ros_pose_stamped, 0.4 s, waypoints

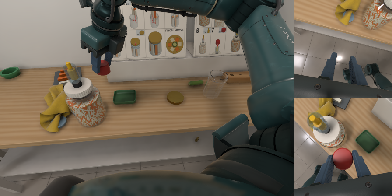R 471 -104 263, 33 21 -92, 51 -86 -1, 40. L 368 205 225, 40 -16 -90, -40 -92 -1, 28. Camera 99 -41 473, 61 -36 -71, -51 -86 0
right_pose: {position: {x: 0.4707, y: -0.1036, z: 0.2633}, orientation: {x: -0.945, y: -0.258, z: -0.193, w: 0.059}}
right_gripper: {position: 0.0397}
left_pose: {position: {x: 0.3678, y: 0.2049, z: 0.2246}, orientation: {x: 0.955, y: -0.198, z: 0.217, w: 0.040}}
left_gripper: {position: 0.0280}

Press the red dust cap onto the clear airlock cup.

right_pose: {position: {x: 0.5031, y: -0.0401, z: 0.3082}, orientation: {x: -0.926, y: -0.319, z: -0.191, w: 0.072}}
right_gripper: {position: 0.0304}
left_pose: {position: {x: 0.3679, y: 0.2048, z: 0.2245}, orientation: {x: 0.955, y: -0.198, z: 0.217, w: 0.040}}
